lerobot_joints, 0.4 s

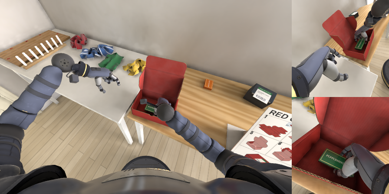R joints 14 19 -48 118 -8 -91 75, 449 -65 835, 8 20 -98, 93 -37 0, 35, tips 14 11 124, 15 77 125, 7 45 63, -10 43 56, -22 42 51. L joints 37 49 -31 104 89 -73 -25, 500 184 981, -8 -21 -97, -48 86 -14, 45, tips 15 -5 124, 15 -88 126, 7 -43 74, -10 -40 66, -21 -39 59. Torso joints 729. Base. Head 0 55. Camera 122 0 1430, 57 0 -82, 0 -100 0
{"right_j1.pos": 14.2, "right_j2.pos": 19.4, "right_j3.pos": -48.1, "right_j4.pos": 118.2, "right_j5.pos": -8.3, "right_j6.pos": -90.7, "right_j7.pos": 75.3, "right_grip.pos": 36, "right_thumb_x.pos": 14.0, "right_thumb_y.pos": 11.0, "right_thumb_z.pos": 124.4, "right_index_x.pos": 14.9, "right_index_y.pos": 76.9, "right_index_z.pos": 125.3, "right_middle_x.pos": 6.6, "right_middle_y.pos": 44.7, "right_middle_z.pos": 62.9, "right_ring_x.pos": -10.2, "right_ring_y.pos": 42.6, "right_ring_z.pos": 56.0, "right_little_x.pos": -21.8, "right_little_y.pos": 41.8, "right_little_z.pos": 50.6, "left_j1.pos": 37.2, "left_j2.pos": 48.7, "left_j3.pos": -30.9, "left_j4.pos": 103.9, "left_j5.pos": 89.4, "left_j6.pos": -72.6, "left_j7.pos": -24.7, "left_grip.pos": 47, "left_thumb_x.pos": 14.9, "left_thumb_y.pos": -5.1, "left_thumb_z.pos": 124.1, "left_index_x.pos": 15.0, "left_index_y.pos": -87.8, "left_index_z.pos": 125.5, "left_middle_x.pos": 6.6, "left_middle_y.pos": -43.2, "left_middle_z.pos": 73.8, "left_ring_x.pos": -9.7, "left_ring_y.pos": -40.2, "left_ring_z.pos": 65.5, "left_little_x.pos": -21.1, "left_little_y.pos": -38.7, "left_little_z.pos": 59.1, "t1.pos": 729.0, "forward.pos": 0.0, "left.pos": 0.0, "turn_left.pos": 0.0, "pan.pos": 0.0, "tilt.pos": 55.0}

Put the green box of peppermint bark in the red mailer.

{"right_j1.pos": 14.4, "right_j2.pos": 19.2, "right_j3.pos": -48.3, "right_j4.pos": 118.0, "right_j5.pos": -8.7, "right_j6.pos": -91.1, "right_j7.pos": 75.1, "right_grip.pos": 48, "right_thumb_x.pos": 13.9, "right_thumb_y.pos": 2.0, "right_thumb_z.pos": 124.4, "right_index_x.pos": 14.8, "right_index_y.pos": 87.7, "right_index_z.pos": 125.5, "right_middle_x.pos": 6.6, "right_middle_y.pos": 44.2, "right_middle_z.pos": 65.4, "right_ring_x.pos": -10.3, "right_ring_y.pos": 42.8, "right_ring_z.pos": 57.5, "right_little_x.pos": -21.6, "right_little_y.pos": 40.8, "right_little_z.pos": 52.6, "left_j1.pos": 37.2, "left_j2.pos": 48.7, "left_j3.pos": -30.9, "left_j4.pos": 103.9, "left_j5.pos": 89.4, "left_j6.pos": -72.7, "left_j7.pos": -24.8, "left_grip.pos": 47, "left_thumb_x.pos": 14.8, "left_thumb_y.pos": -5.2, "left_thumb_z.pos": 124.1, "left_index_x.pos": 15.0, "left_index_y.pos": -88.0, "left_index_z.pos": 125.5, "left_middle_x.pos": 6.6, "left_middle_y.pos": -43.1, "left_middle_z.pos": 73.6, "left_ring_x.pos": -9.7, "left_ring_y.pos": -40.3, "left_ring_z.pos": 65.2, "left_little_x.pos": -21.0, "left_little_y.pos": -39.0, "left_little_z.pos": 58.3, "t1.pos": 728.9, "forward.pos": 0.0, "left.pos": 0.0, "turn_left.pos": 0.0, "pan.pos": -0.1, "tilt.pos": 55.0}
